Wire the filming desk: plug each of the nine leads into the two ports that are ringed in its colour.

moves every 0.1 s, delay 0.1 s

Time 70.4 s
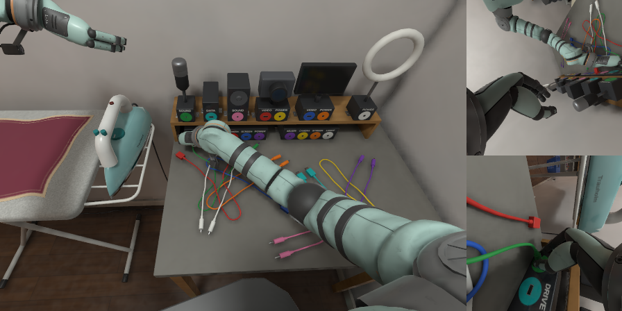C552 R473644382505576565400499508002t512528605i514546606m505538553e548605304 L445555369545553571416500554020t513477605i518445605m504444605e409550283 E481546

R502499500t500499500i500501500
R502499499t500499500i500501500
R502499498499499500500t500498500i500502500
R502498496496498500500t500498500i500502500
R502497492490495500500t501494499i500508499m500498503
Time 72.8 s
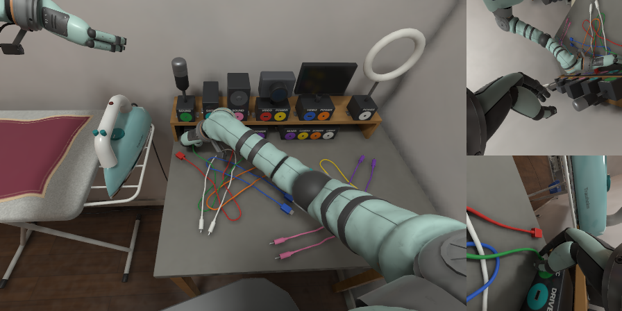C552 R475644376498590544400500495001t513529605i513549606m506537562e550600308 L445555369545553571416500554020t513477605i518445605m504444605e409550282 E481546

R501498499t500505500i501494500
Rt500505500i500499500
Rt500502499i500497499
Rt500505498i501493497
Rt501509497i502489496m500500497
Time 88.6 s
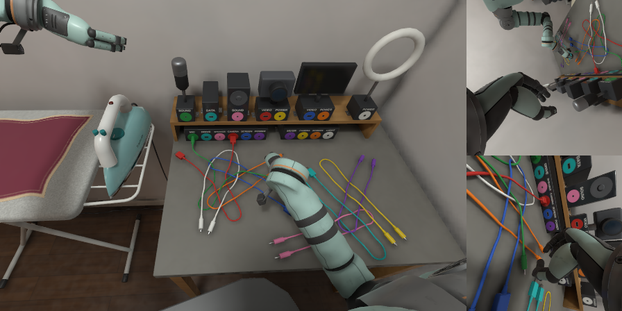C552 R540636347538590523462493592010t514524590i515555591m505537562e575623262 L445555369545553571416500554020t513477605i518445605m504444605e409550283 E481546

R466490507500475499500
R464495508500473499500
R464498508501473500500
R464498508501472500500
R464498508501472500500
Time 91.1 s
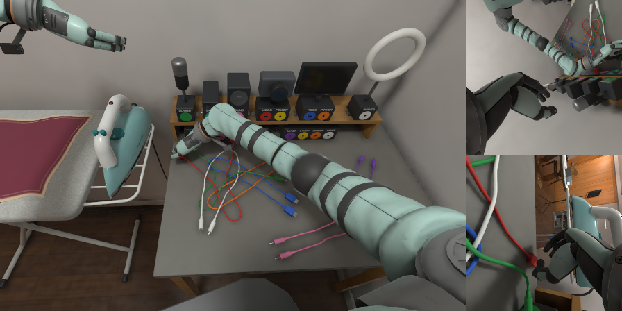C552 R467643366463586536422493438010t514524590i515555591m505536562e549593314 L445555369545553571416500554020t513477605i518445605m504444605e408550282 E481546

R501508498501499500500
R501512499
R501514499500499500500
R501511498
R501507498
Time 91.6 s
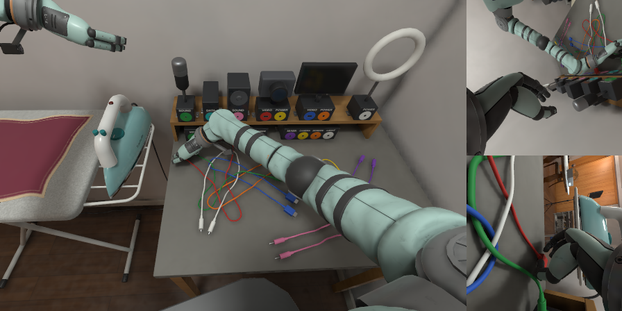C552 R467650365463586536423493437010t514524590i515555591m505536562e545594312 L445555369545553571416500554020t513477605i518445605m504444605e409550282 E481546

R501503499t501499500
Rt501499501
hold
hold
Rt501504501i500496500
hold
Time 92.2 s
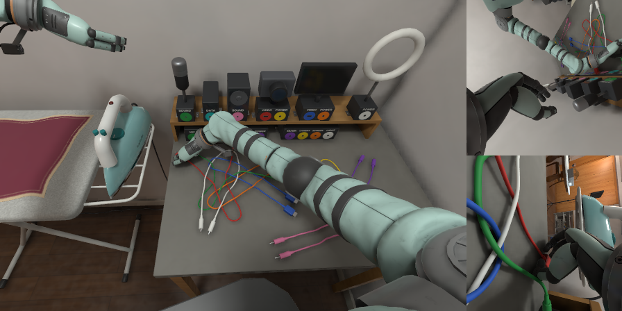C552 R467650366463586536423493437009t513525590i515555591m505536562e544594313 L445555369545553571416500554020t513477605i518445605m504444605e408550283 E481546

Ri500496500
Ri500495501
R501500498
Rt501497500i500499500
Rt502501499i501497498m500500499
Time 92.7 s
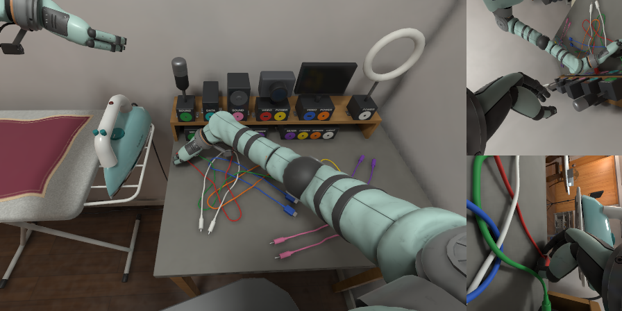C552 R467650366463585536423493437004t514527590i515551592m505536562e545594313 L445555369545553571416500554020t513477605i518445605m504444605e409550283 E481546

Rt501504498i501494497m500500497
R502499499
R501495498t501504499m500500497
R501487498t501503499i500497499m500500497
R501478499t501502500i500499500
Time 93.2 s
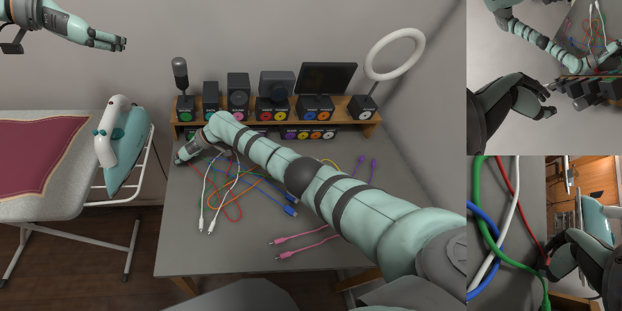C552 R467648365463586536423493437000t514530589i516546590m505536558e546594312 L445555369545553571416500554020t513477605i518445605m504444605e408550282 E481546

R501475499t501500501i500500501m500500497
R501479498t500501500i500499500m500501498
R501487498t500501500m500501499
R500494499m500500501
R500497499
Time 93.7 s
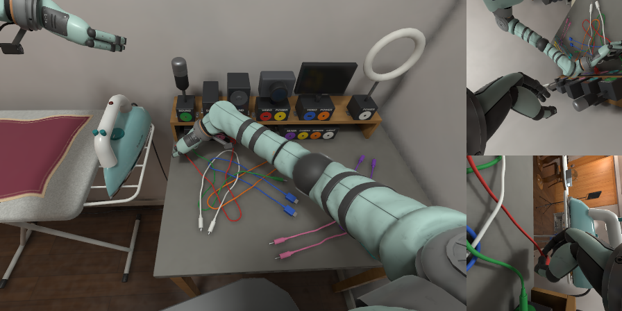C552 R467640365463586536423493437000t515530590i516546591m505537556e550593314 L445555369545553571416500554020t513477605i518445605m504444605e408550282 E481546

hold
hold
R506493499500502500500
R513488500500504499500
R524482501500507499500
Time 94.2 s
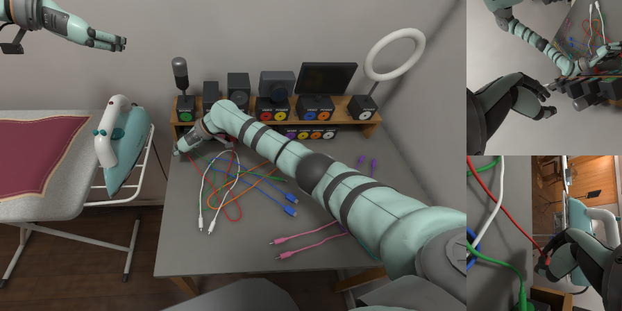C552 R471637366465586538420494440000t515530590i516546591m505537557e554594314 L445555369545553571416500554020t513477605i518445605m504444605e409550282 E481546

R535477501501510498500
R541473501501512498500t500502500i500498500
R543472502500514498500i500498499
R543472502500514498500t500503499i500497499m500500499
R543471502500513497500t501504498i501496498m500501498
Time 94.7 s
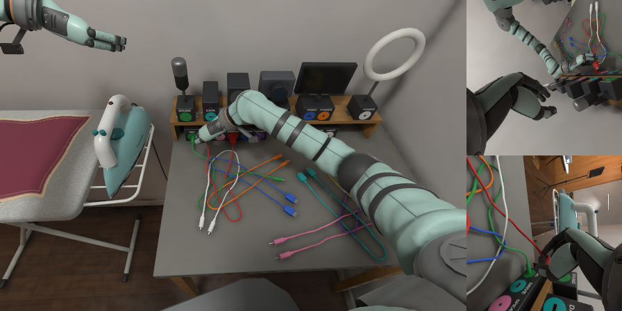C552 R491624367478586545409498460000t515531590i516546591m505537556e578591313 L445555369545553571416500554020t513477605i518445605m504444605e408550282 E481546

R543471503499513497500m500500498
R543471503499514498500t501505498i501495498m500500498
R544473503499514498500m500501498
R545476503499514497500t500505498
R547483503499515497500
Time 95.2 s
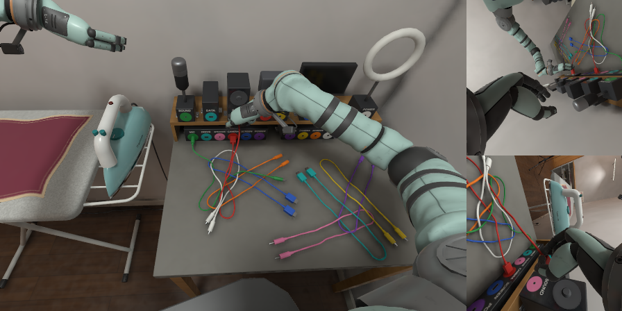C552 R519609369496588548401502488000t515531590i516545591m505538553e598581310 L445555369545553571416500554020t513477605i518445605m504444605e408550282 E481546

R548491503499515497500
R546496504499515497500e524490485
R540501504499514497500
R526509503499510497500
R510516503500506498500t500503499i500497499
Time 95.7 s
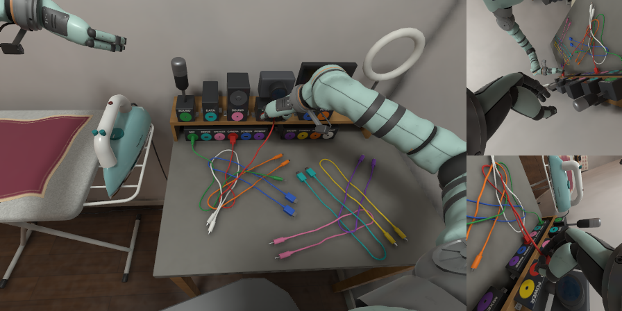C552 R539610371511588545401507510000t515531590i516545591m505538553e610576302 L445555369545553571416500554020t513477605i518445605m504444605e408550283 E481546

R496522504500503499500t500502499i500498499m500499502
R488524504m500499503
R488519505
R491512507t501503498i501497498
R495505506t500503499
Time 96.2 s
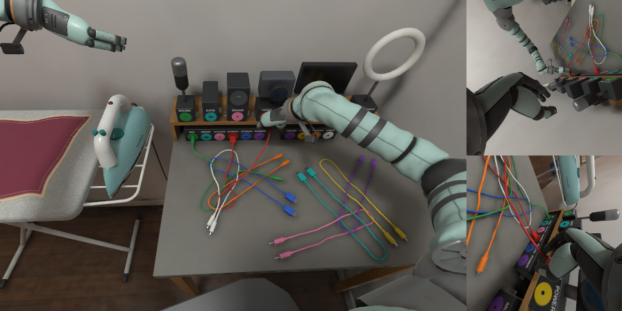C552 R535622375513589545401508513000t515531590i516546591m505537556e605583303 L445555369545554571416500554020t513477605i518445605m504444605e408550282 E481546

R498501504i500497499
R500499502m500500501
hold
hold
hold
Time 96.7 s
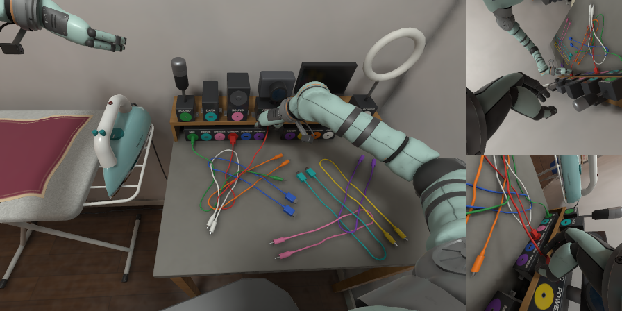C552 R535622377513588545401508513000t515531590i516546592m505537556e604583304 L445555369545554571416500554020t513477605i518445605m504444605e408550282 E481546

hold
hold
hold
R500498499498498501500
R500498500495495502500
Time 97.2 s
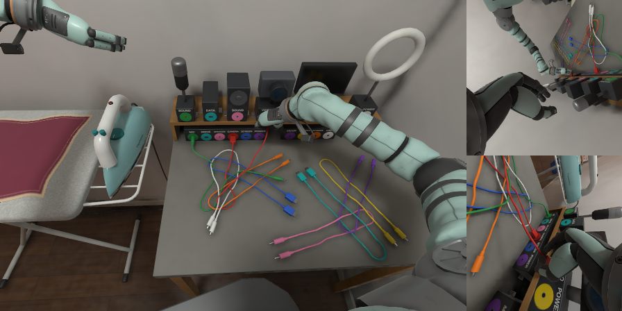C552 R535622377512589544401507512000t515531590i516546592m505537557e604583304 L445555369545554571416500554020t513477605i518445605m504444605e408550282 E481546

R500498501491491504500
R500497501489488505500
R499497501490489504500
R499498500493493503500
R499498499497496502500
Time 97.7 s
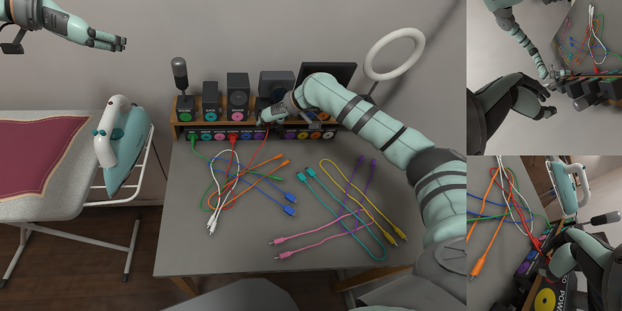C552 R534622377498596529400500493000t515531590i516546592m505537557e600581308 L445555369545554571416500554020t513477605i518445605m504444605e408550282 E481546

hold
hold
hold
R500499501
R500499503
R500499503
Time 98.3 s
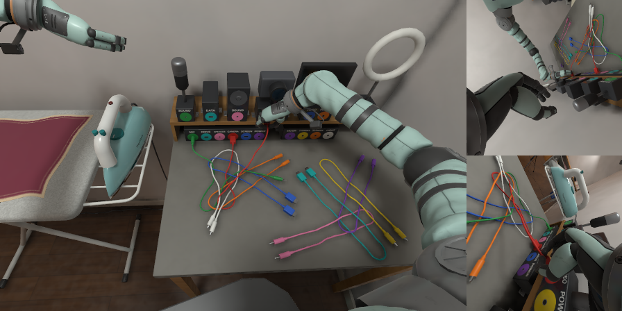C552 R534622378497596529400499492000t515531590i516546592m505537557e599581309 L445555369545554571416500554020t513477605i518445605m504444605e408550282 E481546

R500499504
R500499503
R500498502
R501498502i501496498
R501499502t500504498m500500499
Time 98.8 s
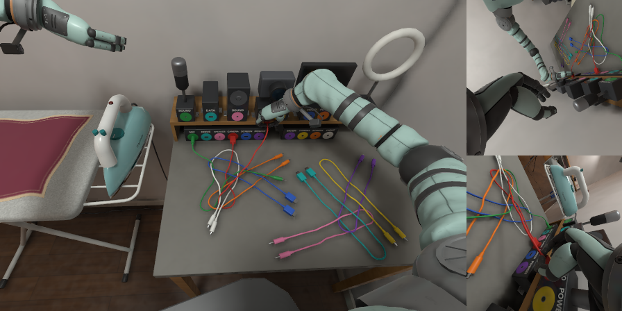C552 R535622380497596529400499492000t516531590i516546592m505537557e598581310 L445555369545553571416500554020t513477605i518445605m504444605e408550283 E481546

Rt500505498i501495497m500500498
hold
Rt499506498i501494497m500500498
R500499502m500501498
R500499503
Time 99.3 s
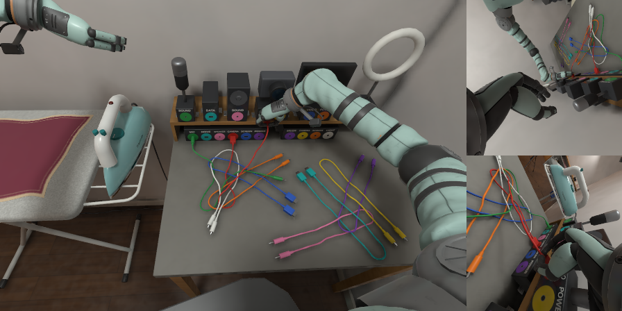C552 R535623380497596529400499492000t516531590i516546592m505537554e598581311 L445555369545553571416500554020t513477605i518445605m504444605e408550283 E481546

R500499506
R500499508
R500499509
R501498510
hold
